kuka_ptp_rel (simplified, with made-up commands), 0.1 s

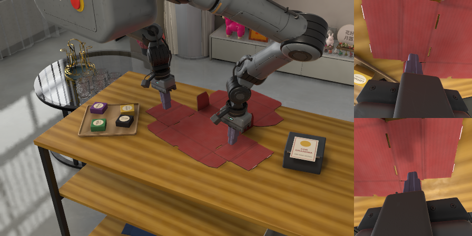R joints 55 39 -111 94 -40 -27 134, 341 -182 61, 4 11 -99, 3 -99 -11, 0. L joints 31 35 -71 87 -57 -39 112, 358 150 60, 3 -11 -99, -13 -99 11, 0. Torso joints 646. Base. Camera -628 -902 933, 59 60 -54, 69 -72 -4

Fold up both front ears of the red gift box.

R: PTP_REL {A1 -1.07, A2 0.26, A3 -1.19, A4 0.76, A5 -0.04, A6 -2.14, A7 -0.44}
R: GRIP(0.1)
L: PTP_REL {A1 -1.16, A2 1.23, A3 -1.30, A4 1.21, A5 0.90, A6 -1.52, A7 -0.72}
